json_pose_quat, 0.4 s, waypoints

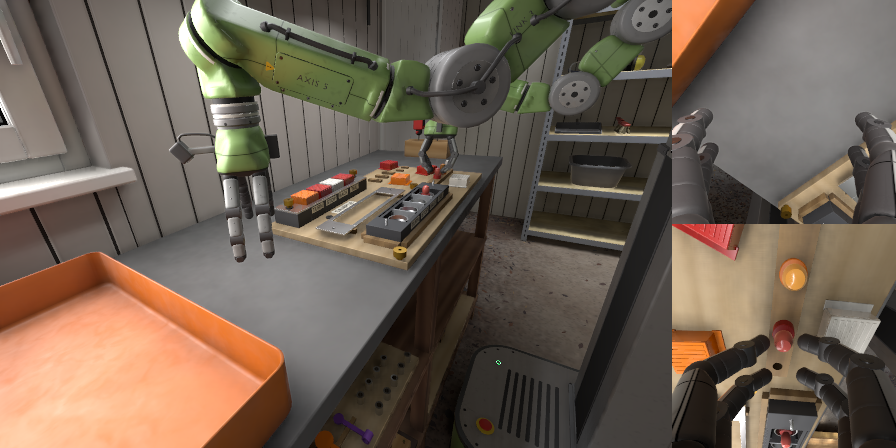R 403 -126 915, -3 20 -98, -99 -16 0, 25, tips 18 -20 147, 18 21 146, -18 20 146, -18 -20 146. L 488 519 967, 0 0 -100, 69 -72 0, 126, tips 18 74 147, 18 -74 147, -18 -74 147, -18 74 147. Base. Camera 144 801 1152, 52 -75 -40, -83 -55 -6
{"right": {"position": [0.403, -0.126, 0.915], "rotation": [0.067, -0.757, 0.646, 0.076], "gripper": 0.025, "thumb": [0.018, -0.020, 0.147], "index": [0.018, 0.021, 0.146], "middle": [-0.018, 0.020, 0.146], "ring": [-0.018, -0.020, 0.146]}, "left": {"position": [0.488, 0.519, 0.967], "rotation": [0.002, 0.928, 0.373, 0.001], "gripper": 0.126, "thumb": [0.018, 0.074, 0.147], "index": [0.018, -0.074, 0.147], "middle": [-0.018, -0.074, 0.147], "ring": [-0.018, 0.074, 0.147]}, "base": [0.000, 0.000, 0.000]}

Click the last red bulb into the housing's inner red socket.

{"right": {"position": [0.403, -0.126, 0.914], "rotation": [0.068, -0.757, 0.645, 0.076], "gripper": 0.013, "thumb": [0.018, -0.015, 0.147], "index": [0.018, 0.014, 0.146], "middle": [-0.018, 0.016, 0.146], "ring": [-0.018, -0.015, 0.146]}}
